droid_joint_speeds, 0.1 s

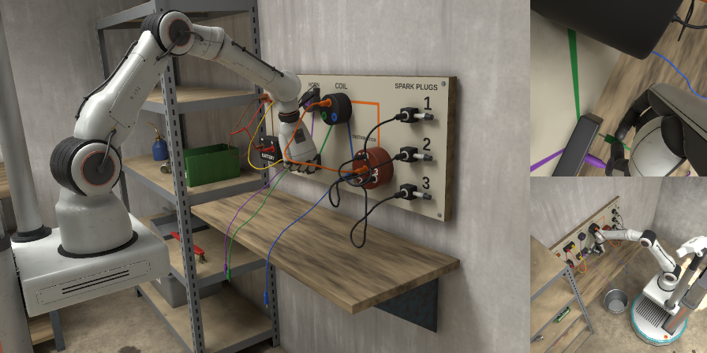R joints -12 36 82 -9 55 94, 765 216 935, 28 68 -67, 1 -70 -71, 0, tips 25 53 155, 27 78 157, 9 64 89, -14 62 79, -32 60 72. Torso joints 513. Base. Camera -118 -1049 1315, 49 83 -26, 85 -52 -7

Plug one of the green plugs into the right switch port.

[0.00, 0.06, -0.09, -0.01, 0.03, -0.01, 1.00, 0.000, 0.000, 0.000, 0.000, 0.000, 0.000, 0.000, 0.000, 0.000, 0.000, 0.000, 0.000, 0.000, 0.000, 0.000, 0.000, 0.000, 0.000, 0.00]
